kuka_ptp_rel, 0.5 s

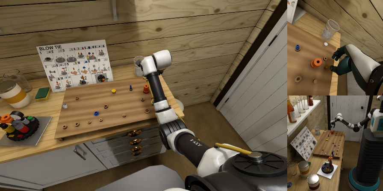R joints 35 5 89 -6 -89 16, 588 -300 1047, -1 0 -100, 94 -33 -1, 24, tips 15 27 125, 24 67 126, 6 66 125, -10 40 66, -22 39 59. Torso joints 447. Base. Head -21 48. Camera 66 -32 1548, 62 -24 -75, -36 -93 0

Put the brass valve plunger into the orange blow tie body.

PTP_REL {A1 -4.29, A2 6.23, A3 1.26, A4 18.15, A5 4.66, A6 -16.28}
